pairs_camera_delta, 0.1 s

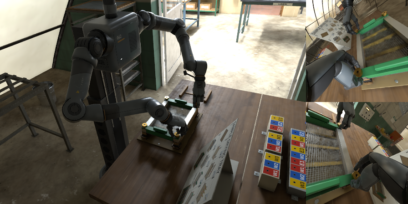R 123 163 1147, 7 83 56, 95 -22 21, 30, tips 17 24 124, 26 70 125, 6 70 125, -13 41 63. L 261 7 1357, 6 80 59, 13 -59 79, 29, tips 16 -25 123, 26 -71 125, 6 -69 123, -14 -43 56. Base. Camera 893, -6 -82 -57

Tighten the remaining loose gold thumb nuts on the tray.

R: position x=+0 y=+1 z=-1 rotation rx=-1.3 ry=-16.4 rz=-11.3 thumb thumb_x=+0 thumb_y=+0 thumb_z=+0 index index_x=+0 index_y=-1 index_z=+0 middle middle_x=+0 middle_y=+0 middle_z=+0 ring ring_x=+0 ring_y=+0 ring_z=+3 | L: position x=-2 y=+1 z=-2 rotation rx=-2.1 ry=-15.6 rz=-11.6 grip=+1 thumb thumb_x=+0 thumb_y=+0 thumb_z=+0 index index_x=+0 index_y=+0 index_z=+0 middle middle_x=+0 middle_y=+0 middle_z=+0 ring ring_x=+0 ring_y=+1 ring_z=+2 | base forward=+0 left=+0 turn_left=+0.0
